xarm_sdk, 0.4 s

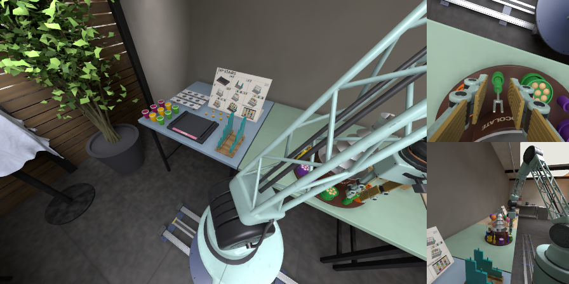R -364 -380 859, 0 0 -100, 99 17 0, 36. Base. Camera 21 141 1443, 35 -59 -73, -86 -51 0
arm.set_servo_cartesian([-364.2, -379.6, 858.8, 179.9, -0.2, 99.8])
arm.set_gripper_position(176)
base.move(0.0, 0.0, 0.0)

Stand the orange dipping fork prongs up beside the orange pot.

arm.set_servo_cartesian([-364.0, -380.2, 886.5, 179.9, -0.2, 100.0])
